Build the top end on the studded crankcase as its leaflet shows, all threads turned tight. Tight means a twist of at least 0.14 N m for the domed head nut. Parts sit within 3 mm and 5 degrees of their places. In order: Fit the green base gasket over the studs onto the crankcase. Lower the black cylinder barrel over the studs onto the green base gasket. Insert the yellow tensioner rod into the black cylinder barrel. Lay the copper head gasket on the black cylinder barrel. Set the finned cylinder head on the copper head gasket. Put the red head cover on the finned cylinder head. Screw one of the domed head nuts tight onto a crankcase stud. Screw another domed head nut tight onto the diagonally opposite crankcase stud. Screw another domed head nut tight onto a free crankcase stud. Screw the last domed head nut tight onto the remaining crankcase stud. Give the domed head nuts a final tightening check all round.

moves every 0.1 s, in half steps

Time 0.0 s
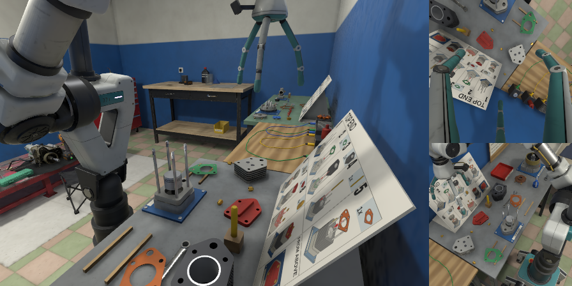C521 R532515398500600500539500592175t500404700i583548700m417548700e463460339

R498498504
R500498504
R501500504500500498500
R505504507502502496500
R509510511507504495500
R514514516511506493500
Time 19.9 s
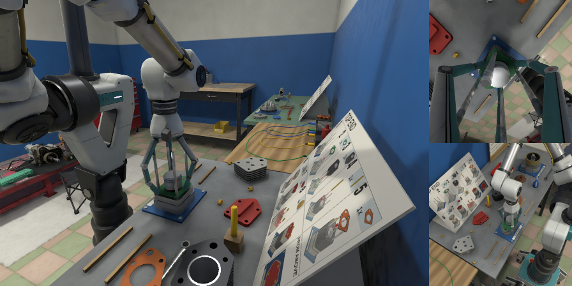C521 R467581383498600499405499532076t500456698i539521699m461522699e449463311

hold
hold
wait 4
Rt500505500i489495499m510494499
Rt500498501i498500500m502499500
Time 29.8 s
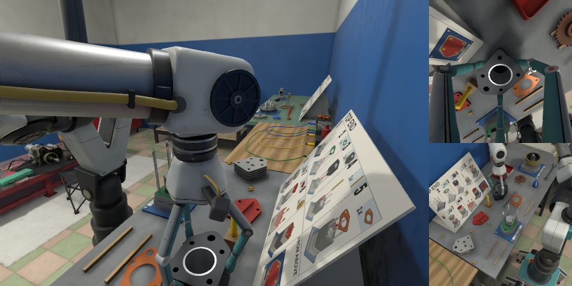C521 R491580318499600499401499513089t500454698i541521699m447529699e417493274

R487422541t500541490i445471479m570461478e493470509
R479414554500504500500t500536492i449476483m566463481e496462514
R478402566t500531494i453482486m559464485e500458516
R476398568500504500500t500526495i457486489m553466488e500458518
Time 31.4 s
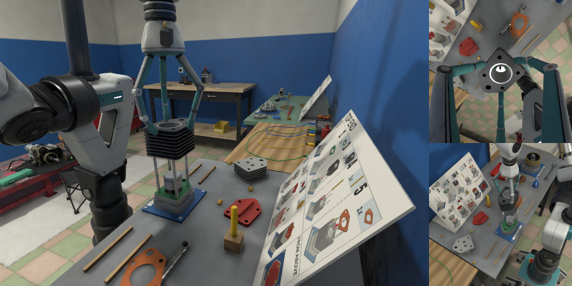C521 R472534372500600499403500522089t500455698i544515699m447533699e425459298

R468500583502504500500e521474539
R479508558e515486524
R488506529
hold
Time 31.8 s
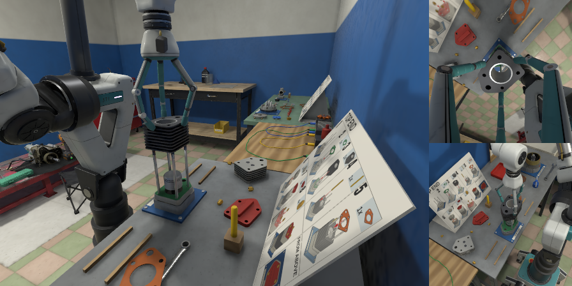C521 R468535383499600499403500524089t500455698i544514699m447532699e429454305

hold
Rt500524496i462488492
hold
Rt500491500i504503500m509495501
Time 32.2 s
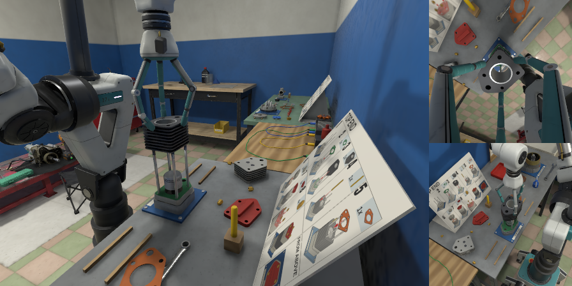C521 R468536383499600500403499524089t500455698i544514699m447532699e429455304

Rt500485500i508505500m487507500
Rt500481500i511507500m482510499
Rt500490500i508507499m478513497
R500508502t500502500i499504500m497501499
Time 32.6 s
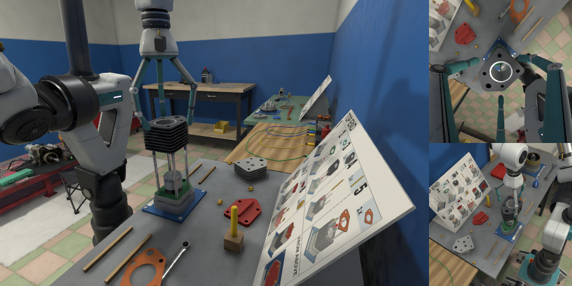C521 R468535384499600500403500524121t500437698i554521699m431541699e429455304

Rt500507501i493503501m507495501
Ri491502501m511493501
Rm506495501
Ri497501500
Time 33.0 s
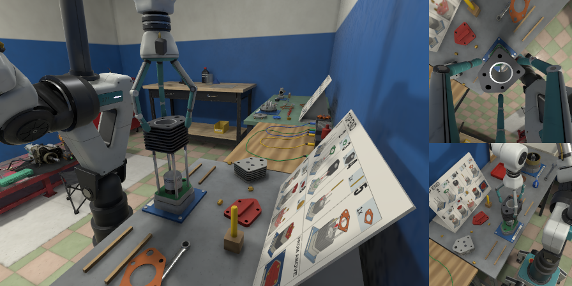C521 R468536384499600500403499524106t500444699i547525700m439535699e429455304

Ri497501499m501499500
Ri495502499
Ri494502499
Ri494501500
Ri494500501
Rt500495500i509504500m508495500
Rt500493500i512506500m506496500
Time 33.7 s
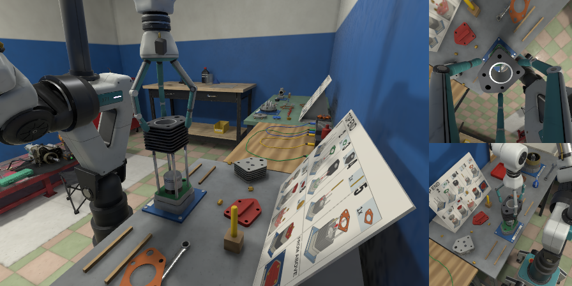C521 R468536383499600500403499524106t500441699i548528700m444533699e429455304

Ri513506499
Rt500498500i504502500
R498500504
R497504506500492500500i498499500
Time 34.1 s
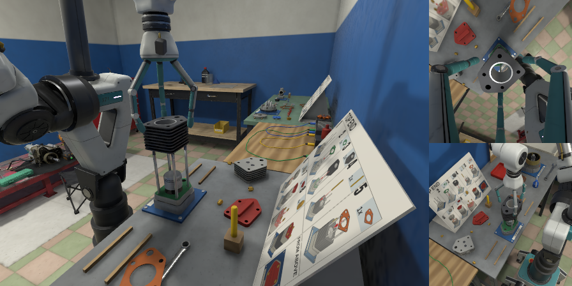C521 R468536384499600500403499524113t500438699i555532699m446531699e429455304

R495512509500486500500
R495520509500486500500
R495528507498490500500
R495530505
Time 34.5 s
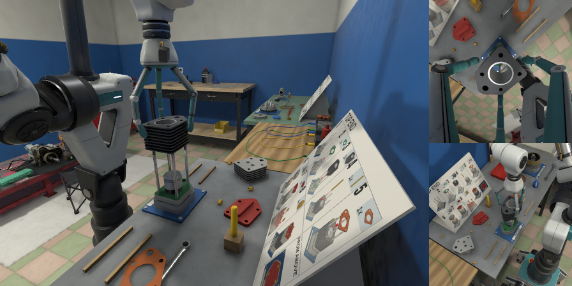C521 R467540385499600499401500516112t500438699i555531699m446531699e432456304

R498528504
R498520502
hold
hold
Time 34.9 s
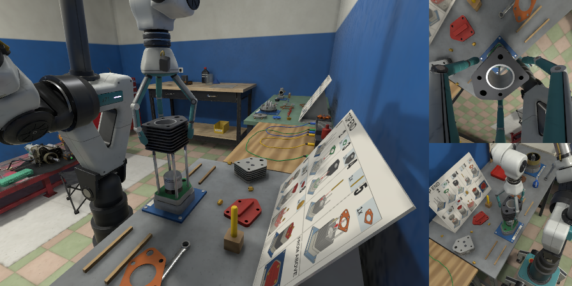C521 R467544384499600499401500516112t500438699i555531699m446531699e433457304

hold
Rt500504500i497498500m503499500
Rt500509500i492495500m508496500
Rt500513500i489494500m511494500
Rt500512500i489494500m511494500
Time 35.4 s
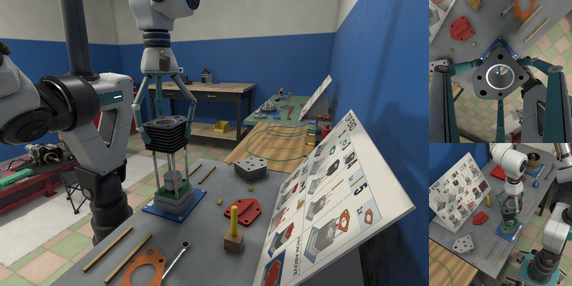C521 R467544385499600499401500516096t500446699i547527699m451528699e433457304

Rt500509500i489494500m512493500
Rt500530496i463479493m539477493
Rt500550488i440466480m562463479
Rt500555484i434463474m568459473
hold
Rt500553485m568457472
hold
Ri435465474
hold
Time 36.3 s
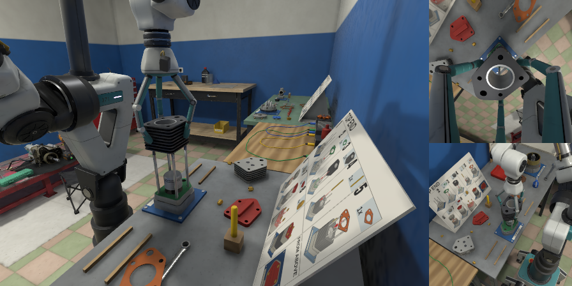C521 R467544384499600499401499516091t500449699i544525699m453529699e433457304

hold
R499494506
R500490504
R504490502
R508490499500500500500
Ri435465474m568456472
R504492500498500500500
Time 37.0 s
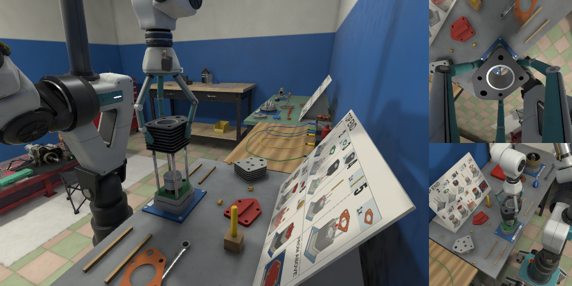C521 R468544384499600499401499516091t500449699i543525699m453529700e434458304

hold
hold
hold
hold
R498490502502498500500
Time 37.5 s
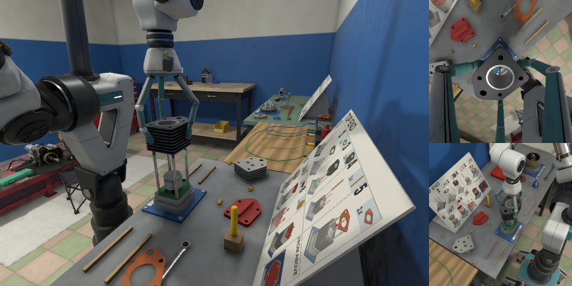C521 R468544384499600498401499515091t500449699i543525699m452528700e434457305

R498492502
R498494502i436466474m568456472
R500498504
R500502504
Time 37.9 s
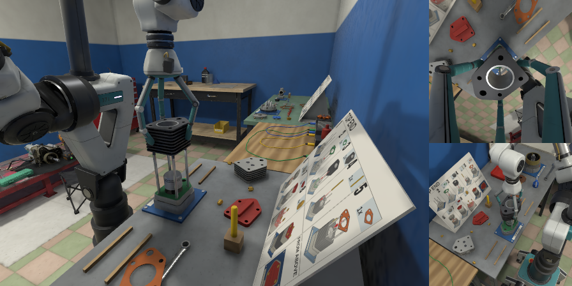C521 R468545383498600499401498515091t500449699i542525699m451528700e435458304

R498504504e495500495
R498504504
R498500504m568458472
hold
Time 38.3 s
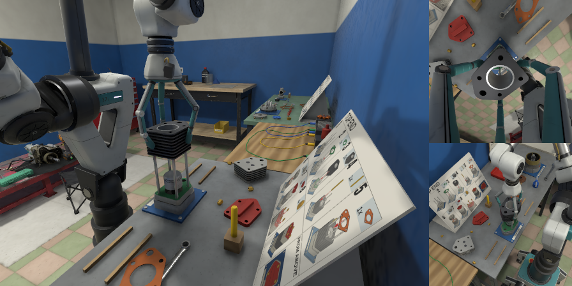C521 R468547383498600499401498514091t500449699i542525699m451527700e435458304

hold
hold
R498504504
R498522504
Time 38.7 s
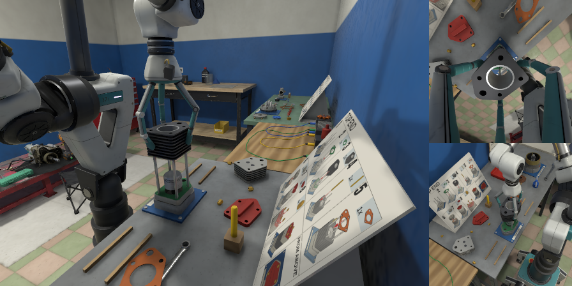C521 R468548383498600499401498515091t500449699i542525699m451527700e435458304

R498538504
R500542504
R498544504
R498544504
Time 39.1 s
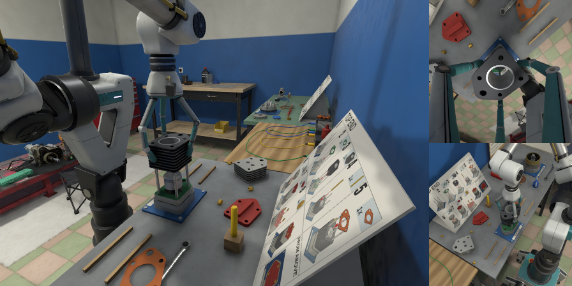C521 R468557383498600499401498514091t500449699i542525699m452528700e439461304

R498536504
R498526504i437466475m569458472
R498518504
R498516504e500504498
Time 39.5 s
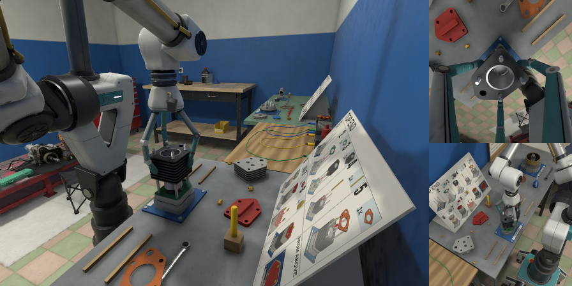C521 R468565383498600499401498515091t500449699i542525699m452528700e443463305

R498522504
R498528504
R498528504
R498524504i438466475m570457470
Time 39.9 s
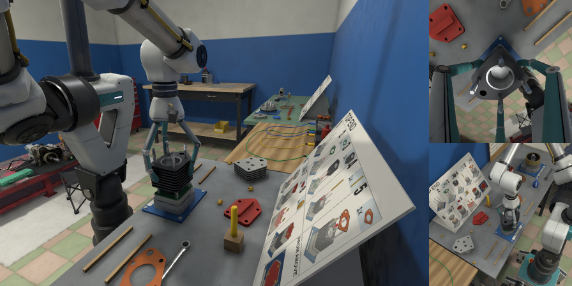C521 R468571383498600499401498514091t500449699i543525699m452528700e446464306

R498516504m569457471
R498512504
R498508502
R498506502
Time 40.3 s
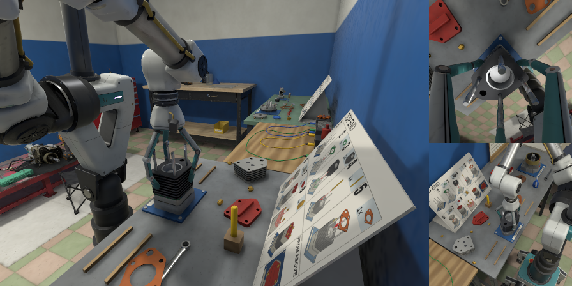C521 R468576383498600499401498514091t500449699i543525699m452528700e448466307

R498500504
Rt500552485i439466474m568460473
R499500508t500545489i447475481m559461479
Rt500538492i460482487m530461488
